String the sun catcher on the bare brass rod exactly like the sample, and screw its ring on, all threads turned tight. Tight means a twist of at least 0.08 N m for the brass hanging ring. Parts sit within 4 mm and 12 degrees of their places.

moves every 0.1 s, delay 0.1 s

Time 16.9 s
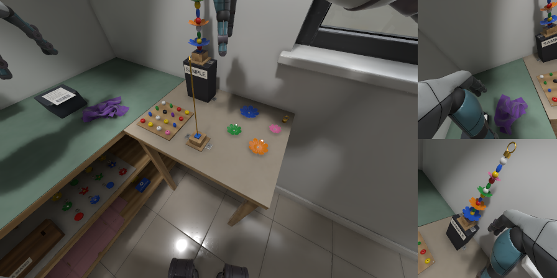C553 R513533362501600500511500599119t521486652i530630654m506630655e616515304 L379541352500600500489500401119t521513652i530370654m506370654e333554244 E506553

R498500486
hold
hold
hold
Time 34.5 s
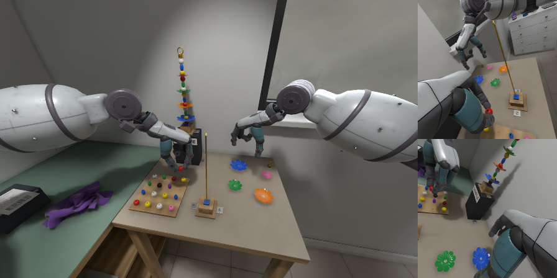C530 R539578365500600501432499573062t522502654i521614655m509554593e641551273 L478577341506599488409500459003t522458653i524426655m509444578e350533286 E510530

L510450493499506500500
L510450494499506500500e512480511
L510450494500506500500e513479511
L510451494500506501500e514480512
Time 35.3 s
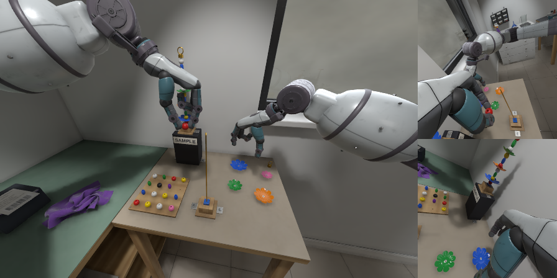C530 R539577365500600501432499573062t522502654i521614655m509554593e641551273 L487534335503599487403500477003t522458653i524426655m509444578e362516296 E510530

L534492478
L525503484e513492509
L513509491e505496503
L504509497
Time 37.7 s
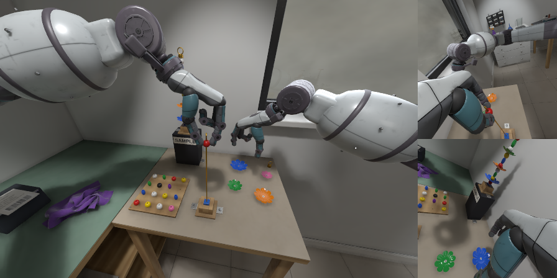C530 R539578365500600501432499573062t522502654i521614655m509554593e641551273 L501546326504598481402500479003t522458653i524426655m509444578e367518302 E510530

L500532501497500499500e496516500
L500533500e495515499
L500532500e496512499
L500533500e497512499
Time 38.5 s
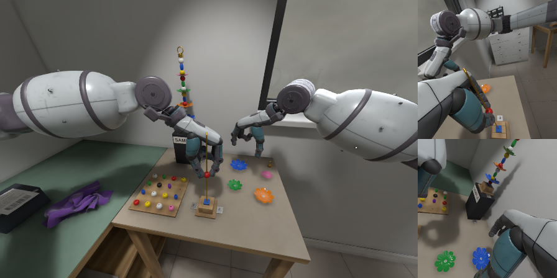C530 R539577365500600501432499573062t522502654i521614655m509554593e641550273 L501573326505597476402500479003t523458653i524426654m509444578e364530301 E510530

L500532500
L500533500e499513500
L500532500e500509500
L500530500t500490497
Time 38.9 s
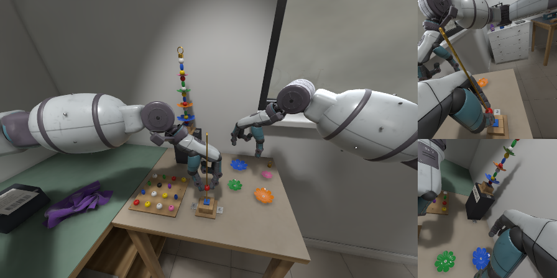C530 R539577365500600501432499573062t522502654i521614655m509554593e641550273 L501589325504597476402499479000t523452651i525432652m509444578e364537302 E510530

L500525501i501504499
L500519501t499496499i500503500
L500510501t500499500i500501500
Lt501500500i500500499
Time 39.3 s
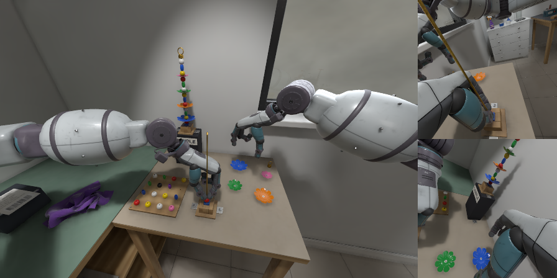C530 R539578365500600501432499573062t522502654i521614655m509554593e641551273 L501598326505597477402500479000t523452651i525433652m509444578e364540302 E510530

Lt500501500i500499500
Li500498500
Lt500501500
Lt499503500i499496500
Lt498509501i498491501m500502503
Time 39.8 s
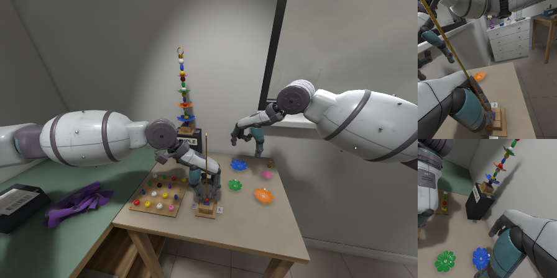C530 R539578365500600501432499573062t522502654i521614655m509554593e641551273 L501599326505597477402500479000t524454651i525431652m509444578e364540302 E510530

Lt498512501i498487502m500501505
Lt497512501i498488502m500502506
Lt498506501i499495502m500500508
Lt500501501i500500501m500500505
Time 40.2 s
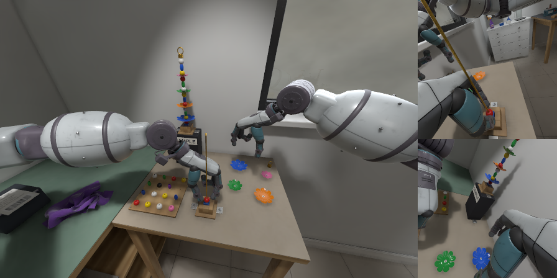C530 R539578365500600501432499573062t522502654i521614655m509554593e641551273 L501600326505597477402500479012t522465652i523418654m509446583e364541302 E510530

Lm500500503
Lt500498500m500500503
Lt500499500
R500502501 L500499501m500500503
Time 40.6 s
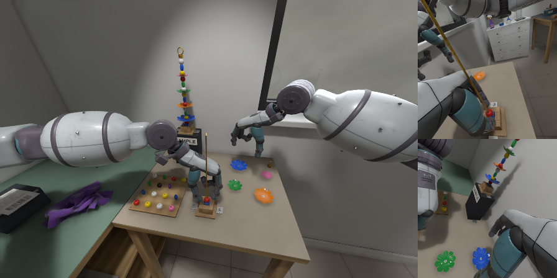C530 R539578365500600501432499573062t522502654i521614655m509554593e641551273 L501599326505597477402500479013t522466653i523418655m509447589e364541302 E510530

R500512506 L498495508m500499503
R500524512 L496490516
R501536519 L494490526
R501541522 L490493533500499500500e502497502
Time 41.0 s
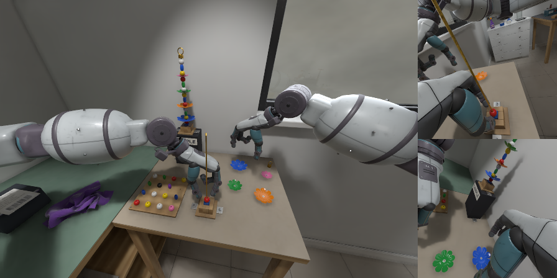C530 R539583368500600501432499573062t522502654i521614655m509554593e640553274 L500597329505597477402500479013t521466653i523418655m509446593e364540302 E510530

R501542522e492517506 L481499533501494501500e494496493
R500537520e492514505 L472503530504488501500e484497484
R500529516 L467505526505485501500e480497479
R500522512 L466506524505485502500
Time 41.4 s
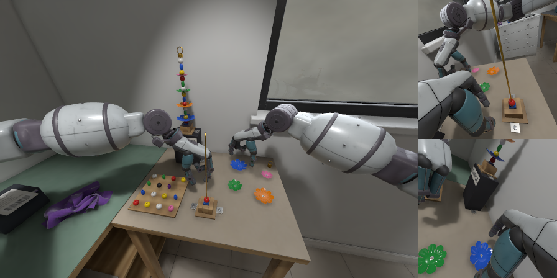C530 R540600376500600500432500573062t522502654i521614655m509554593e636560276 L492596342506598479404499471013t521466653i523418655m509446593e361539299 E510530

R500511507 L469508522505486502500
L473511520504488502500
L480514514503493501500
L488514509
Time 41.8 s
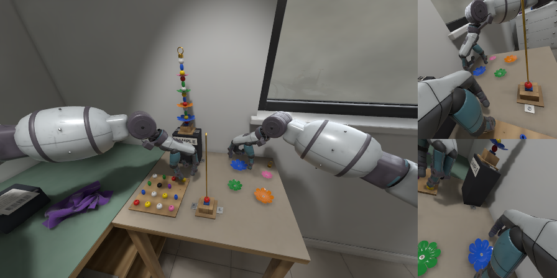C530 R540606380500600501432499573062t522502654i521614655m509554593e635563278 L479600353507599486412499452013t521466653i523418655m509446593e354539291 E510530

R500500500 L495510504
hold
L500500500
hold
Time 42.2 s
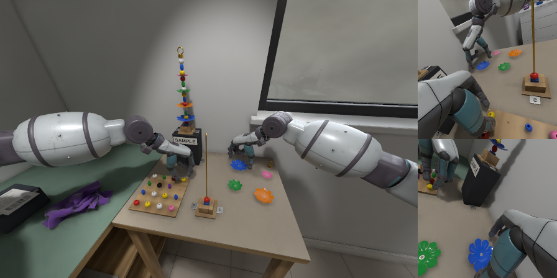C530 R540606380500600501432499573062t522502654i521614655m509554593e635563278 L475604355507599488413500450013t521466653i523418655m509446593e353541290 E510530

R500500500
R500503500
R500505500500499500500
R500506500
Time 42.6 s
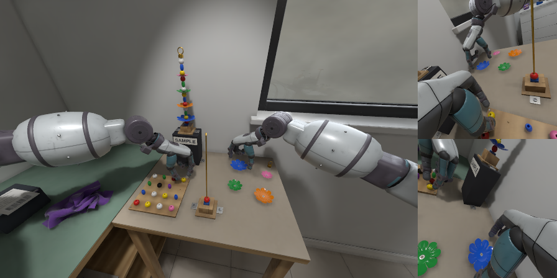C530 R540606380500600501432499573062t522502654i521614655m509554593e635564278 L475604355507599488413500450013t521466653i523418655m509446593e353541290 E510530

R499506500500499500500
R499506500
R500506500
R501506500
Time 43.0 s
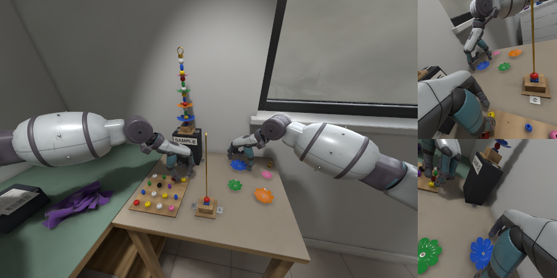C530 R540609380500600501431499572062t522502654i521614655m509554593e634565277 L475604355507599488413500450013t521466653i523418655m509446593e353541290 E510530

R500506500
R500506500
R500506500
R500500500
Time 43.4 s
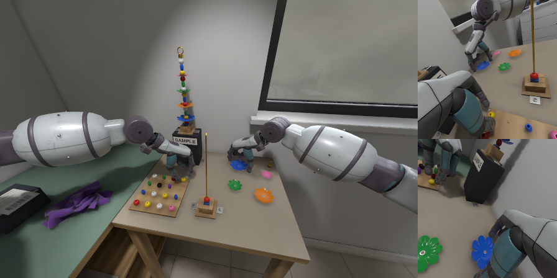C530 R540611380500600501431499572062t522502653i521614655m509554593e634566278 L475604355507599488413500450013t521466653i523418655m509446593e353541290 E510530

hold
hold
hold
hold
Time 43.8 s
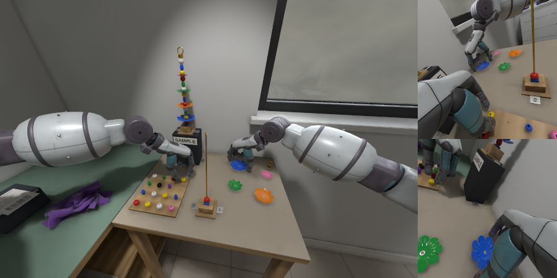C530 R540611380500600501431500572062t521502653i521614655m509554593e634566277 L475604355507599488413500450013t521466653i523418655m509446593e353541290 E510530

hold
Rt500501500i500498500
Rt500504500i500495500
R500501500t500508500i500491500
Rt500511500i500490500
Rt500511500i500489500
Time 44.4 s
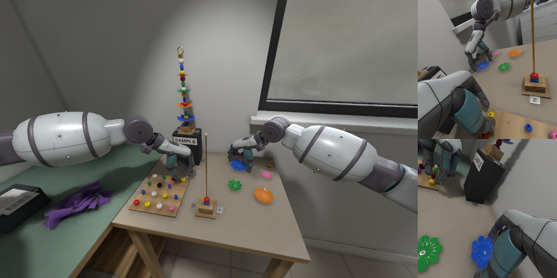C530 R540611380500600501431499572057t521504653i521609655m509554593e634566277 L475604355507599488413500450013t521466653i523418655m509446593e353541290 E510530

Rt500502500i501497500m500500499
Rm500500496
hold
Rt500504500i500496500m500500496
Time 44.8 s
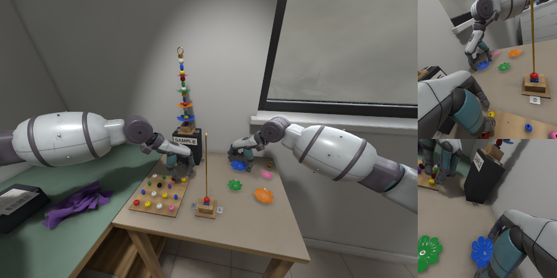C530 R540611380500600501431500572054t521506653i522607654m509554591e634566278 L475604355507599488413500450013t521466653i523418655m509446593e353541290 E510530

Rm500500497
hold
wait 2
Rt500505500i500496500m500500499
hold
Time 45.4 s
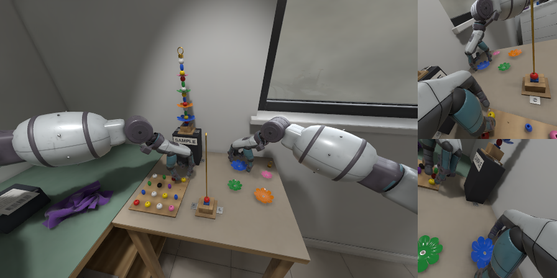C530 R540611380500600501431500572053t521506653i521605654m509554586e634566278 L475604355507599488413500450013t521466653i523418655m509446593e353541290 E510530

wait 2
R500497500
R500491500
R499481499t500505500i500495500
R498472496500498500500
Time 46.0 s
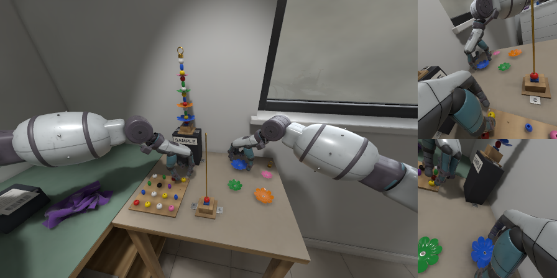C530 R540608380500600501431499572052t521507653i521605654m509554586e634566277 L475604355507599488413500450013t521466653i523418655m509446593e353541290 E510530

R493463489500492500500
R488456481500486500500e501481504
R485453478500484500500e499478506
R484452477500484500500e497480507
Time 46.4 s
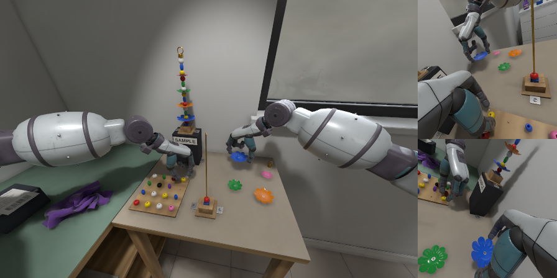C530 R535589373500600501419499559051t521508653i521604654m509554586e635557279 L475604355507599488413500450013t521466653i523418655m509446593e353541290 E510530

R484452477499483500500e495482508
R484452477499483500500e493482509
R484453477499483500500e492480510
R484453476499483500500
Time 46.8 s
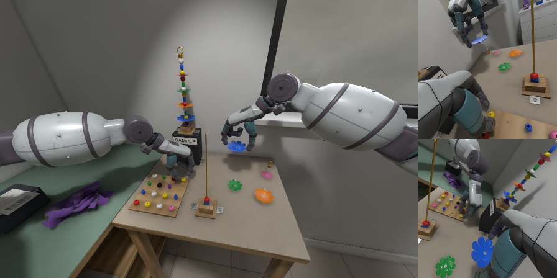C530 R529571364499600502409499540051t521508653i521604654m509554586e633551281 L475604355507599488413500450013t521466653i523418655m509446593e353541290 E510530

R484452476499483500500
R484452477499483500500
R484453477499484500500e485478513
R484453477499484500500e484476513
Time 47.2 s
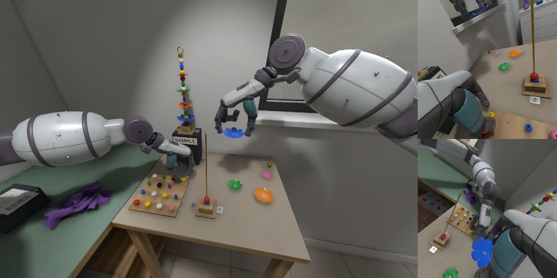C530 R522548353499600501401499514051t521508653i521604654m509554586e627541288 L475604355507599488413500450013t521466653i523418655m509446593e353541290 E510530

R482454475499483500500e481478514
R480459472499483500500e480481514
R476470466499489500500e486483509
R472483460
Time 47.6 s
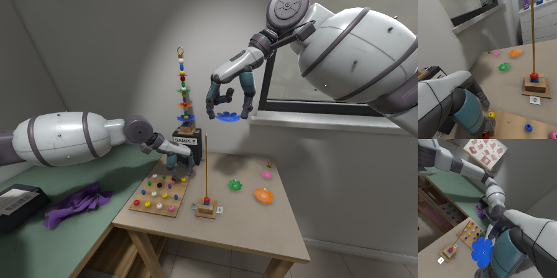C530 R515532343499600501400499493051t521508653i521604654m509554586e621534292 L475604355507599488413500450013t521466653i523418655m509446593e353541290 E510530

R472492458
R474498461
R482505474
R490510487e500502500
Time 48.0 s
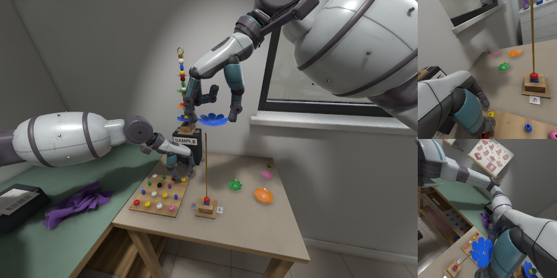C530 R503529326499600501400499492050t521508653i521604654m509554586e619531294 L475604355507599488413500450013t521466653i523418655m509446593e353541290 E510530

R497509496
hold
hold
hold
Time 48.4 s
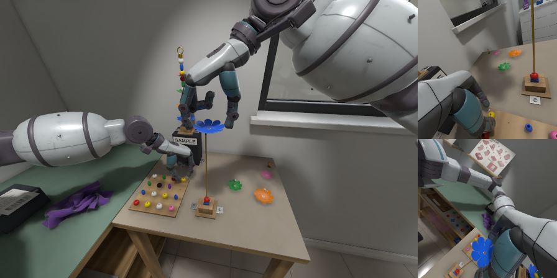C530 R502532324499600500400499492050t521508653i521604654m509554586e619532293 L475604355507599488413500450013t521466653i523418655m509446593e353541290 E510530

R495502500
R492504500
R494504501
hold
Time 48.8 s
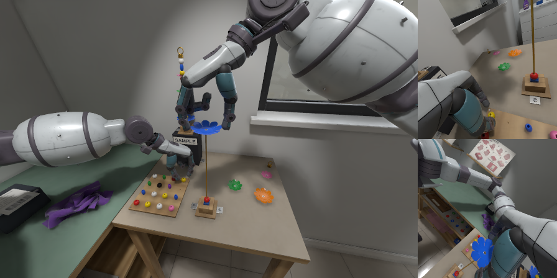C530 R500533324499600500400499492050t521508653i521604654m509554586e618532294 L475604355507599488413500450013t521466653i523418655m509446593e353541290 E510530

hold
hold
hold
hold
R500501499
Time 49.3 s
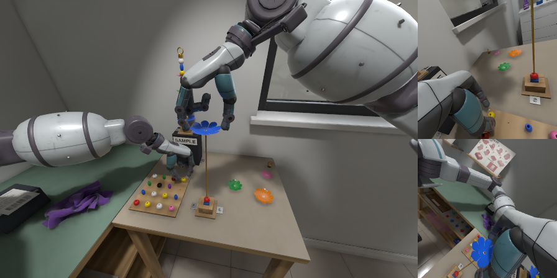C530 R500533324499600500400499492050t521508653i521604654m509554586e618532294 L475604355507599488413500450013t521466653i523418655m509446593e353541290 E510530

R501502499
R501503500
R500505500
R500505500
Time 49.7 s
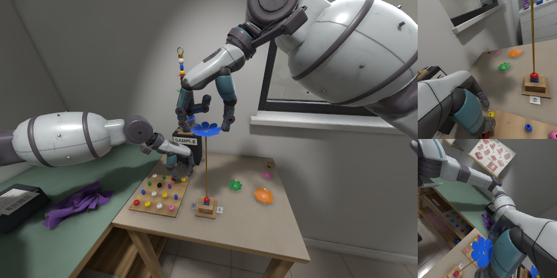C530 R500534324499600500400499492050t521509653i521604654m509554586e618533294 L475604355507599488413500450013t521466653i523418655m509446593e353541290 E510530

R500503500
hold
hold
R500507501497500500500
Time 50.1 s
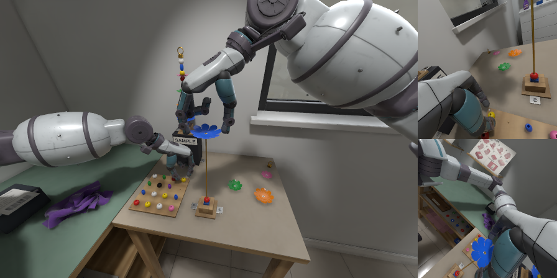C530 R500535324499600500400499492050t521509653i521604654m509554586e619534294 L475604355507599488413500450013t521466653i523418655m509446593e353541290 E510530

R500516502494500499500
R500528504490500499500
R499535505487500499500e498521502
R499540505487500499500e497523502
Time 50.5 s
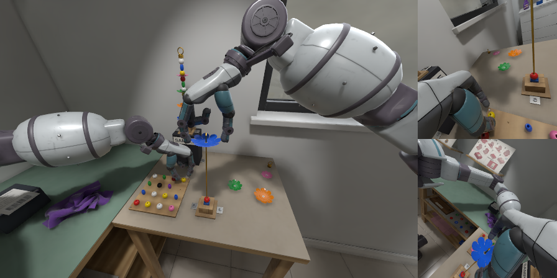C530 R500544324500599489400499492050t521509653i521604654m509554586e618538295 L475604355507599488413500450013t521466653i523418655m509446593e353541290 E510530

R500541504489500499500e497525501
R500543502494500499500e499526499
R500542501e503523496
R500542500500500500500e505522494
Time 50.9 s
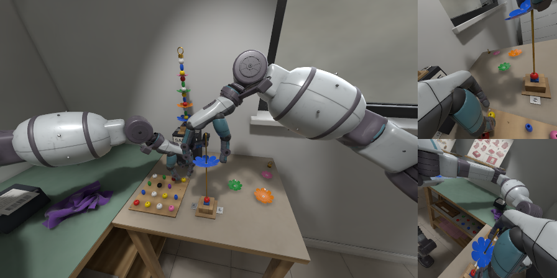C530 R500562325501597476400499492050t521509653i521604654m509554586e617549295 L475604355507599488413500450013t521466653i523418655m509446593e353541290 E510530

R500542500e506522493
R500542500e504523494
R500542501e503522494
R500540501e502520494
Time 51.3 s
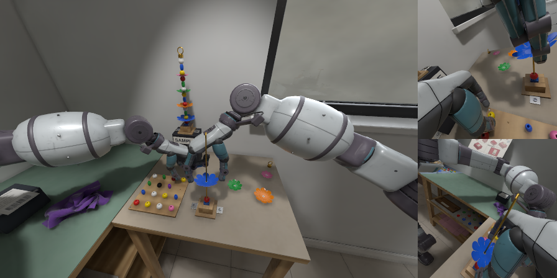C530 R500580325501597476400499492050t521509653i521604654m509554586e619558292 L475604355507599488413500450013t521466653i523418655m509446593e353541290 E510530

R500536500e502518494
R500527499
R500518500t500503500i501498500
R500508500t500501500i500499500
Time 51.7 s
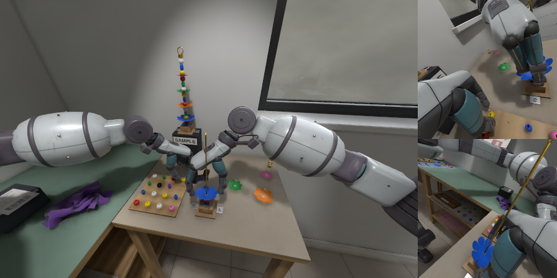C530 R500594325501597476400499492050t521509653i521604654m509554586e620566290 L475604355507599488413500450013t521466653i523418655m509446593e353541290 E510530

R500503500t500499500i500501500
hold
Rt500499500i500501500
Rt500499500i500501500
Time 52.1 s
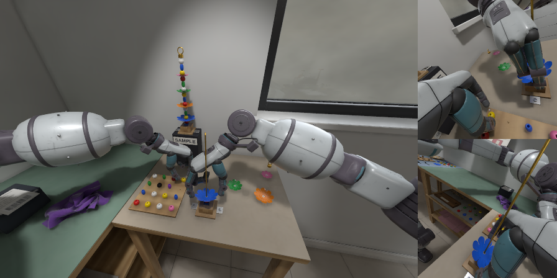C530 R500595325501597476400499492052t521507653i521605654m509554586e620568289 L475604355507599488413500450013t521466653i523418655m509446593e353541290 E510530

Rt500496500i500503500
Rt500494500i500508500m500500502
Rt500494500i500508500m500500504
Rt500497500m500500505
